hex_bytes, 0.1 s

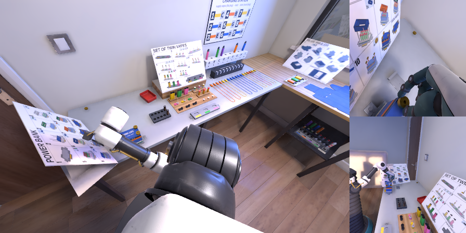R -284 544 365, 0 100 1, -70 -1 71, 0, tips 5 35 125, 27 56 125, 6 44 69, -10 42 61, -22 41 56. Base. Head -69 47. Camera 647, 2 74 67, 100 -3 0

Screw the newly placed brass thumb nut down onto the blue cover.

800800800800800800FFF80C80A7F27EF8007F5800800800800800800800800800800800800800800
